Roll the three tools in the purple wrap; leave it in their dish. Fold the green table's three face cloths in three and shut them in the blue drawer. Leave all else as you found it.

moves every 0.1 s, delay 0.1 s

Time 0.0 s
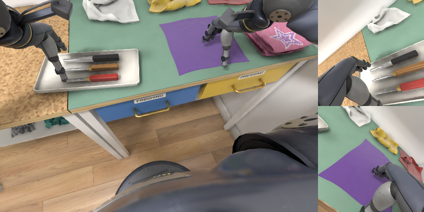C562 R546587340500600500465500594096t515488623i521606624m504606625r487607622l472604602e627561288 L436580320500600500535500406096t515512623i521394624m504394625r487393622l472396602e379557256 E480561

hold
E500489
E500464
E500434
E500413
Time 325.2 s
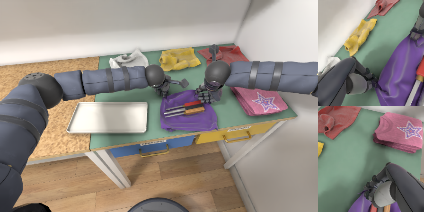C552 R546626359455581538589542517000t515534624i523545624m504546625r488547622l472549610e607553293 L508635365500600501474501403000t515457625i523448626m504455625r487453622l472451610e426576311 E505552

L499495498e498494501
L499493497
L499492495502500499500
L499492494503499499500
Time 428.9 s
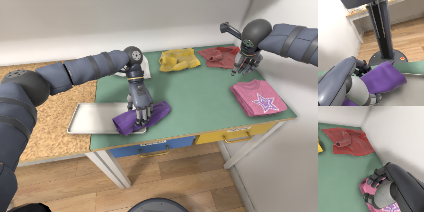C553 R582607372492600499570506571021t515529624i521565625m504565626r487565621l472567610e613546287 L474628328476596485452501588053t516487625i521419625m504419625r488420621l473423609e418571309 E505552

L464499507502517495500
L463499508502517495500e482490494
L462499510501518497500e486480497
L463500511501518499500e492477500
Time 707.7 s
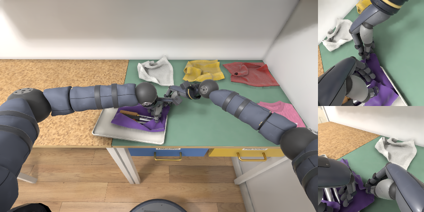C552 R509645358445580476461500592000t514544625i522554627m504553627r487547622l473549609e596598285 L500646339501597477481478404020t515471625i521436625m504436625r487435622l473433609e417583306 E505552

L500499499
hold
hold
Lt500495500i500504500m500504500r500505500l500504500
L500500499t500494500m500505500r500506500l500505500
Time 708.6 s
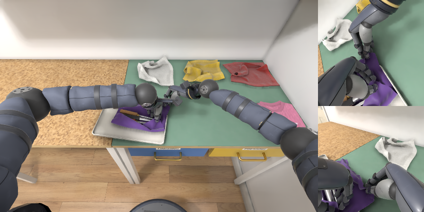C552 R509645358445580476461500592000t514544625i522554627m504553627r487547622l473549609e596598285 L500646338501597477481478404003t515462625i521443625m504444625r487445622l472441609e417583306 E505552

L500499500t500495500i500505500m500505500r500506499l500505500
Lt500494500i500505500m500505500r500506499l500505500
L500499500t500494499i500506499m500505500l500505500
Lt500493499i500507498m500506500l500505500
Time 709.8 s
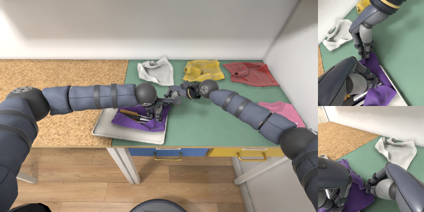C552 R509645358445580476461500592000t514544625i522554627m504553627r487547622l473549609e596598285 L500646338501597477481478404000t515457626i524450626m504449627r487453621l472451609e417583306 E505552

Lm501510496
Li498513494
hold
hold
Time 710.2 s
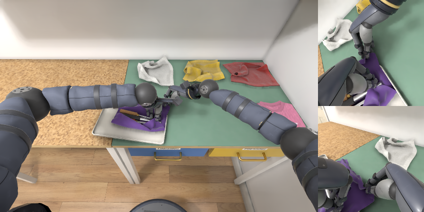C552 R509645358445580476461500592000t514544625i522554627m504553627r487547622l473549609e596598285 L500646338501597477481478404000t514457626i523450625m504449627r487453621l472451609e417583306 E505552

Lt503474490m500510495
hold
hold
hold
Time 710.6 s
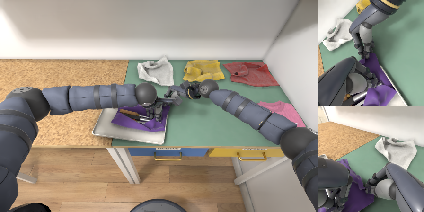C552 R509645358445580476461500592000t514544625i522554627m504553627r487547622l473549609e596598285 L500646338501597477481478404000t515456625i524450626m503450627r487453621l472451609e417583306 E505552

hold
L501497500
L501494501
L502492501
L503492501
L503493501
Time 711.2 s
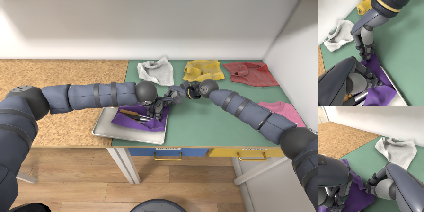C552 R509645358445580476461500592000t514544625i522554627m504553627r487547622l473549609e596598285 L500644339501597478481478404000t515456625i524450626m503450627r487453621l472451609e417582306 E505552

L502494501
L501496500
hold
hold
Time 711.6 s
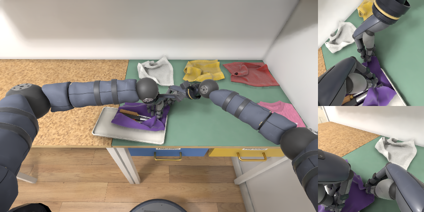C552 R509645358445580476461500592000t514544625i522554627m504553627r487547622l473549609e596598285 L501641339501597477481478404000t515456625i524450626m503450627r487453621l472451609e417581307 E505552

hold
L501497501502500497500
L503493501504499495500
L503492500505499494500
L504492500505499494500
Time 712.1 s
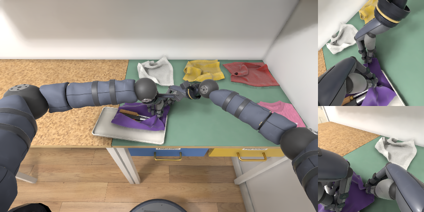C552 R509645358445580476461500592000t514544625i522554627m504553627r487547622l473549609e596598285 L502640339504598480481481404000t515456625i524450626m503450627r487453621l472451609e416581306 E505552

L504493500505499494500
L504492500505500495500
L504492500505500495500
L505493500505500495500
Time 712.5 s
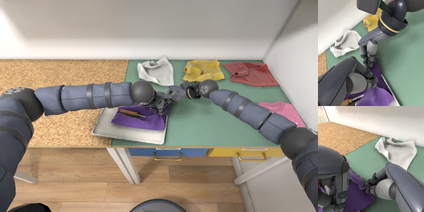C552 R509645358445580476461500592000t514544625i522554627m504553627r487547622l473549609e596598285 L505636340514598489480492402000t515456625i524450626m503450627r487453621l472451609e413582304 E505552

L505494500505500495500
L505494500504499496500
L503496500503499497500
L502498500501500499500
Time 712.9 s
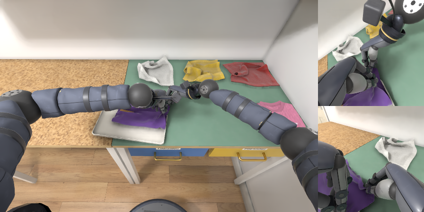C552 R509645358445580476461500592000t514544625i522554627m504553627r487547622l473549609e596598285 L507633340520598496481500402000t515456625i524450626m503450627r487453621l472451609e412583303 E505552

L500500500
hold
hold
hold
L501503502503498500500e502500501
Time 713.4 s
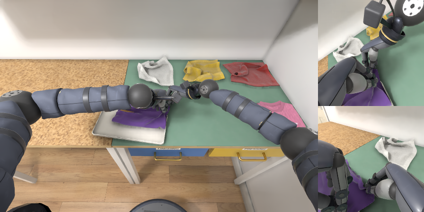C552 R509645358445580476461500592000t514544625i522554627m504553627r487547622l473549609e596598285 L507633340521598496481500402000t515456625i524450626m503450627r487453621l472451609e412583303 E505552

L503505505506496500500
L503507506507496500500
L502508505507495500500
L502508503509494500500
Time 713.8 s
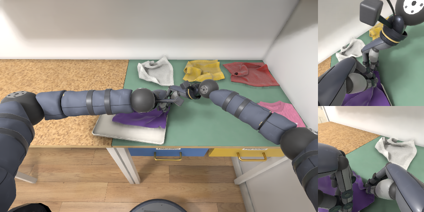C552 R509645358445580476461500592000t514544625i522554627m504553627r487547622l473549609e596598285 L508635342520598505486508401000t515456625i524450626m503450627r487453621l472451609e414586303 E505552

L502508503511493500500
L502509502511493500500
L501509502510493500500
L501509501508495500500
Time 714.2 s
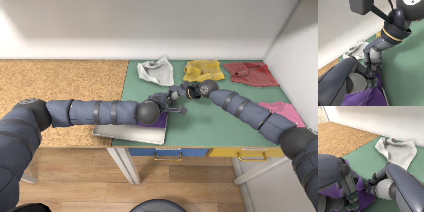C552 R509645358445580476461500592000t514544625i522554627m504553627r487547622l473549609e596598285 L508639344519596520495521402000t515456625i524450626m503450627r487453621l472451609e417591302 E505552

L500510500505497500500
L500510500503499500500
L500509500e503502500
L501505500
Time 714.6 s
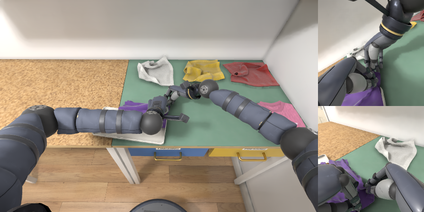C552 R509645358445580476461500592000t514544625i522554627m504553627r487547622l473549609e596598285 L508643345518594529500530405000t515456625i524450626m503450627r487453621l472451609e419595300 E505552

hold
L500500500
hold
Lt502476490
Lt502485494i497508497m501504497r500496501l500496501
Lt501501498i497496499m501494498r500489501l499490501
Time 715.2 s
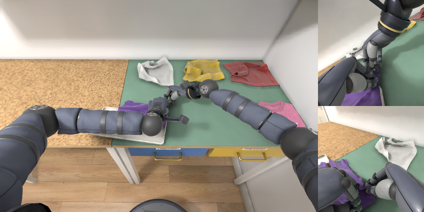C552 R509645358445580476461500592000t514544625i522554627m504553627r487547622l473549609e596598285 L509644345518594529499530405000t515456625i524450626m503450627r487453621l472451609e419595301 E505552

Lt500513499i498488500m501490498r499485501l501488500
Lt501515500i499487500m501489499r501489500l500489500
Lt501514500i499490500m500491500r501494500l501494499
Lt500505500i499496500m500496500l500496500
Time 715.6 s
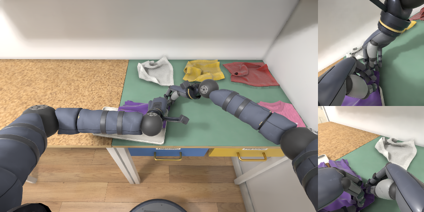C552 R509645358445580476461500592000t514544625i522554627m504553627r487547622l473549609e596598285 L509644345518594529499530405014t515468624i522438625m504438625r487438622l472437610e419595301 E505552

Li499500500
Lt500499500i500501500l500498500
Lm500501500
hold
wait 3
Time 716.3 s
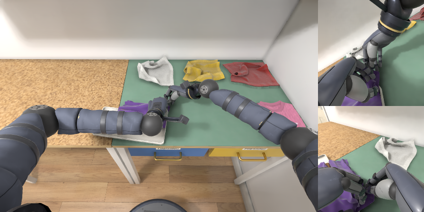C552 R509645358445580476461500592000t514544625i522554627m504553627r487547622l473549609e596598285 L509644345518594529499530405018t515470624i521437625m504437625r488437622l472434609e419595300 E505552

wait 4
L500494500t500505500i500495500m500495500r500495500l500495500
L499488499
L497486500499500501500
L495486501497500502500
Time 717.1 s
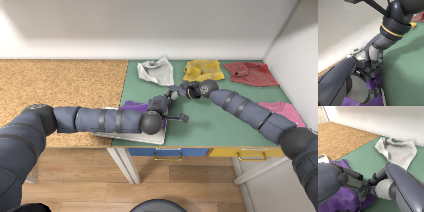C552 R509645358445580476461500592000t514544625i522554627m504553627r487547622l473549609e596598285 L508640345518594529499529404027t515475624i521432625m504432625r488432622l472429609e419594301 E505552

L487484504495501503500
L479485506493502504500
L474489508492503505500e478477501
L471493510492503505500
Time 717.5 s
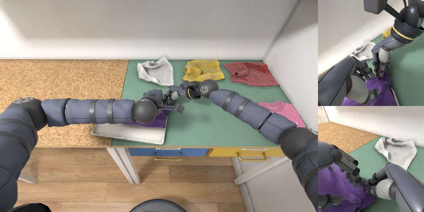C552 R509645358445580476461500592000t514544625i522554627m504553627r487547622l473549609e596598285 L500634347513597519495520402028t515475624i521432625m504432625r488432622l472429609e412586302 E505552

L469497511494503505500
L468500513495503504500
L467501514495503504500
L467501515495503504500e481484493
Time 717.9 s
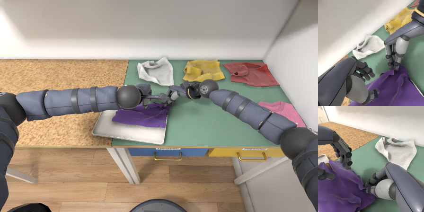C552 R509645358445580476461500592000t514544625i522554627m504553627r487547622l473549609e596598285 L486634352507599510490511401028t515475624i521432625m504432625r488432622l472429609e402580299 E505552

L468501515495503504500
L470501515495503504500
L473502513496503503500
L475502512497502503500
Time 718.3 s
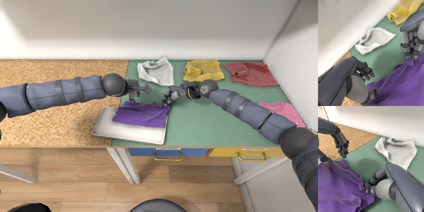C552 R509645358445580476461500592000t514544625i522554627m504553627r487547622l473549609e596598285 L472634358502600503485503401028t515475624i521432625m504432625r488432622l472429609e396575296 E505552

L477505510
L480507509500501500500
L482508509
L484508508500501500500
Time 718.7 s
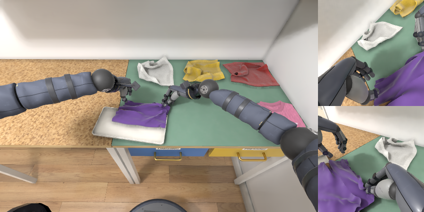C552 R509645358445580476461500592000t514544625i522554627m504553627r487547622l473549609e596598285 L463637362501600501483501401028t515475624i521432625m504432625r488432622l472429609e392574293 E505552

L491505504
L497502501
hold
L500499500
L500500500t500496500i500504500m500504500r500504499l500504500
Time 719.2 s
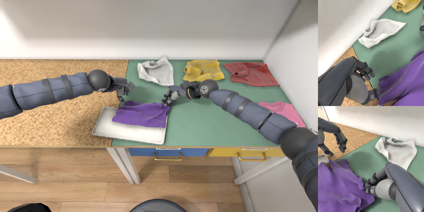C552 R509645358445580476461500592000t514544625i522554627m504553627r487547622l473549609e596598285 L460639363501600501482501402028t515475624i521432625m504432625r488432622l472429609e391574292 E505552

L502504502500500501500i500502500m500501500
L504509503t501490498i500505499m500502499r500503500e507501506
L504511503499499502500t500499500i500501500m500501500
L504510503t500494498i500504499m500503499
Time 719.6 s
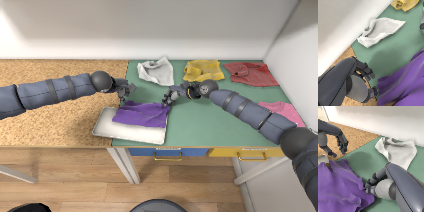C552 R509645358445580476461500592000t514544625i522554627m504553627r487547622l473549609e596598285 L461642364499600501483500401017t516468623i521436625m504435625r488435622l472433609e393575294 E505552

L503511502499499501500t499503501i500500501m500502501
L501510501t500497499i500502499m500501500
L501510500t500504501i500499500m500499500
L501510500t500502501i500499500m500499500
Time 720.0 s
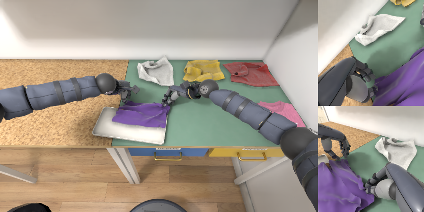C552 R509645358445580476461500592000t514544625i522554627m504553627r487547622l473549609e596598285 L462646365498600500484499401015t515467623i521438625m504436625r488436622l472433609e396577295 E505552

L501509500m500500501
L500507500
L500505500
L500504500
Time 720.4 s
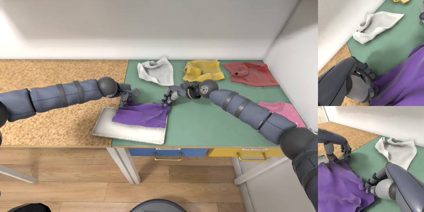C552 R509645358445580476461500592000t514544625i522554627m504553627r487547622l473549609e596598285 L462650365498600500484499401019t515470624i521436625m504436626r488436622l472433609e396579295 E505552

hold
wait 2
Lt500497500i500501500m500503499r500503500l500503500
Lt500495500i500504501m500506500r500505500l500505500
Lt500495500i500504500r500506500l500505500
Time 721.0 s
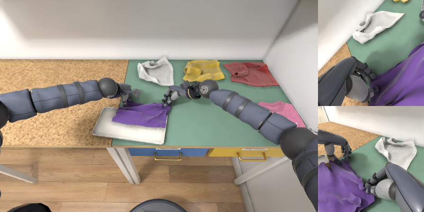C552 R509645358445580476461500592000t514544625i522554627m504553627r487547622l473549609e596598285 L462650365498600500484499401017t515469625i521437625m504438625r488437622l472435609e396579295 E505552

Lt500495500i500506500m500505500r500506500l500506500
Lt500495500i500507500m500506500r500506500l500506500
Lt500495500m500506500r500506500l501506500
Lt500495500i500507500m500506500r500506500l501506500
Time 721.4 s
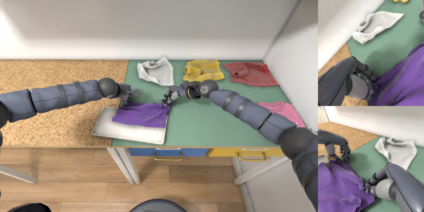C552 R509645358445580476461500592000t514544625i522554627m504553627r487547622l473549609e596598285 L462650365498600500484500401003t515463625i521443626m504445626r488445622l472442609e396579295 E505552

Lt500495500i500507499m500506500r500506500l500506500
Lt500494500i500509498m500506500r500505499l500506500
Lt500493499m500504499
Lt501491497i499507498
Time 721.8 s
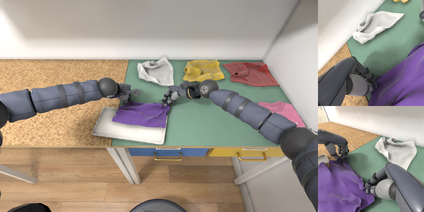C552 R509645358445580476461500592000t514544625i522554627m504553627r487547622l473549609e596598285 L462650365498600500484500401000t515461626i522448626m504451627r488452622l472450610e396579295 E505552

Lt502482493i498511496m501506497r500501500
Lt503475490i498514494m501508496
Li498514494
hold
Lt503476490i499515494
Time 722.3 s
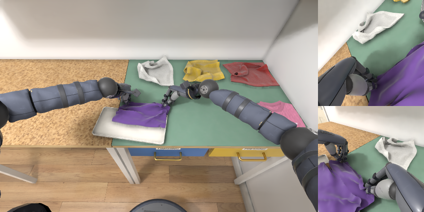C552 R509645358445580476461500592000t514544625i522554627m504553627r487547622l473549609e596598286 L463650365498600500484499401000t514460625i519448626m503452626r488453621l472451609e396579295 E505552

hold
hold
hold
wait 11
L500498499
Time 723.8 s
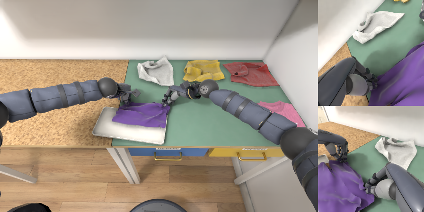C552 R509645358445580476461500592000t514544625i522554627m504553627r487547622l473549609e596598286 L462650365498600500484499401000t515459625i523448626m503452626r488453621l472451609e396579295 E505552

L500495498
L499492499
L498492498
L498492498
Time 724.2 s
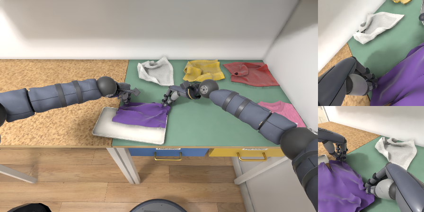C552 R509645358445580476461500592000t514544625i522554627m504553627r487547622l473549609e596598285 L462647364498600500484499401000t516459625i523448626m503453626r488453621l472451609e395578294 E505552

L497493498
L497493497
L497494497
L498496498
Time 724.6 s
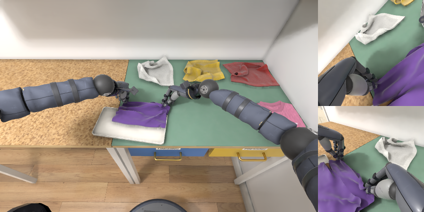C552 R509645358445580476461500592000t514544625i522554627m504553627r487547622l473549609e596598285 L461645363498600500484499401000t516459625i523448626m503453626r488453621l472451609e394577293 E505552

hold
hold
hold
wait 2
R499494498501500499500 L498495498501500500500
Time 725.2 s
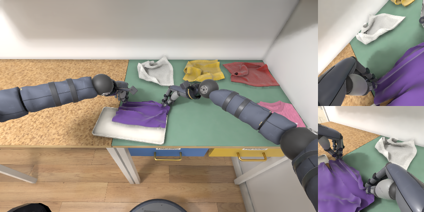C552 R509645358445580476461500592000t514544625i522554627m504553627r487547622l473549609e596598285 L460644363498600500484499401000t516459625i523448626m503453626r488453621l472451609e393576293 E505552

R497487495502500498500 L497490497502500499500
R496485493503500497500 L496488496502500499500
R496486492503501497500 L496489494502500499500
R496488492502501498500 L496491493502500499500
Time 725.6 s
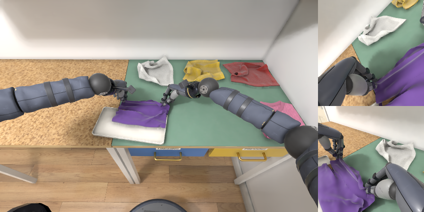C552 R508640356448583479461499592000t514544625i522554627m504553627r487547622l473549609e599595286 L459640362499600502484502401000t516459625i523448626m503453626r488453621l472451609e390575290 E505552

R496489492502500498500 L496492493502500499500
R496489490503500497500 L496493492503499499500e491494493
R497489489503501497500 L496493491503499498500
R497490487503501497500 L496493489503499498500
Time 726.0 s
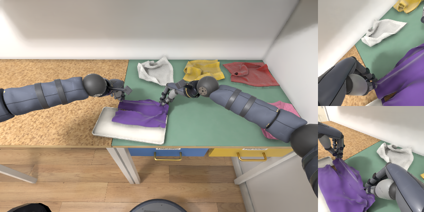C553 R506635352451585483462496593000t514544625i522554627m504553627r487547622l473549609e601593285 L458637358501600506485506401000t516459625i523448626m503453626r488453621l472451609e386573287 E505552

R497492486503500496500 L496493488503499498500
R497494486503500496500 L495495488503499499500
R497496486503501496500 L495498488503499499500
R497499486503501497500 L496500488503500498500
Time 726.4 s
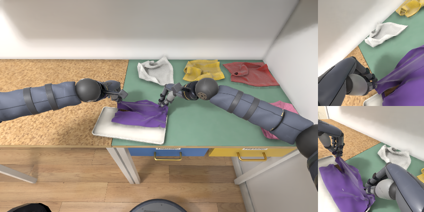C552 R505632346455589488463494593000t514544625i522554627m504553627r487547622l473549609e603593284 L456634353503599511486511402000t516459625i523448626m503453626r488453621l472451609e382572282 E505552

R497501485503501497500 L496502487503500498500
R497502485503501496500 L496503486503500499500
R497503485503501496500 L496503487504500499500
R497504485503500496500 L496504488504500499500
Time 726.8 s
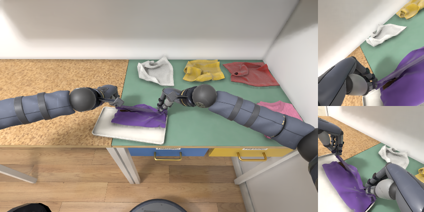C552 R504633340460591493465491593000t514544625i522554627m504553627r487547622l473549609e603595282 L455635348505599516487517402000t516459625i523448626m503453626r488453621l472451609e379573277 E505552

R497504486503500496500 L496504488503500499500
R497505487503501496500 L497505489503499499500
R497507487502501497500 L497507489504499500500
R498508487502501497500 L497508490504500500500
